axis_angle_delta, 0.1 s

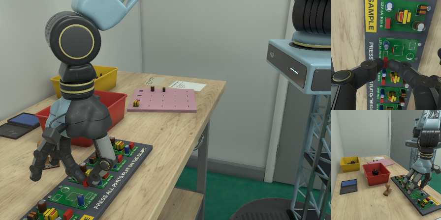R 682 446 69, 2 -1 -100, 96 -29 2, 4, tips 0 -16 175, 30 100 174, 0 12 178, -30 100 174. Camera 508 962 431, 2 -92 -39, -100 -2 0

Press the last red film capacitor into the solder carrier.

position: 0.0 0.0 -1.4; rotation: -0.15 -0.99 0.02 1.3; gripper: 0.0; thumb: 0.0 0.5 -0.2; index: 0.0 0.0 0.0; middle: 0.0 -0.8 -0.3; ring: 0.0 0.1 -0.1
